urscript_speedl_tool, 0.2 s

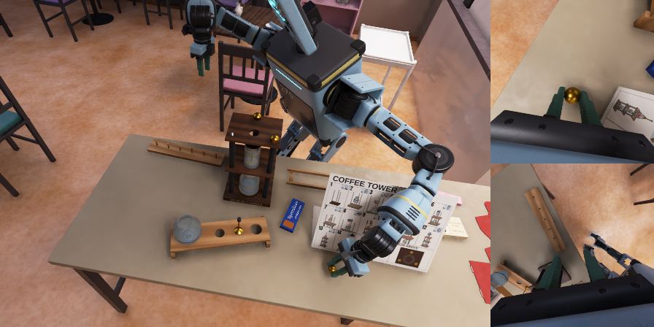R -137 604 1050, 0 100 1, 39 -1 92, 42. L 352 952 379, -43 90 -6, -13 0 99, 28. Base. Camera 993, 4 74 67, 100 -5 0

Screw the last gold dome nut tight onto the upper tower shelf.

speedl(in_tool([0.000, 0.000, 0.000, 0.00, 0.00, 0.00]), a=5) # right
rq_move(158) # right
speedl(in_tool([0.071, 0.037, -0.033, 0.01, 0.00, -0.04]), a=5) # left
rq_move(204) # left
set_base([0.000, 0.000, 0.00])
